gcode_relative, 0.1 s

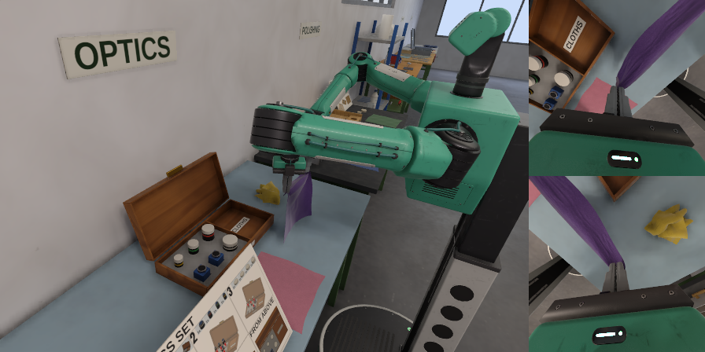R 506 -79 239, 1 1 -100, 88 -47 0, 1. L 509 112 239, 0 0 -100, -88 -48 0, 2. Base. Camera 155 1039 829, 38 -79 -48, -88 -46 6

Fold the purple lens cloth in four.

T1 G91 G1 X4.0 Y-0.8 Z-1.8 A0.0 B0.0 C0.0 S0.1
T2 G91 G1 X4.0 Y0.2 Z-1.8 A0.0 B0.0 C0.0 S0.0
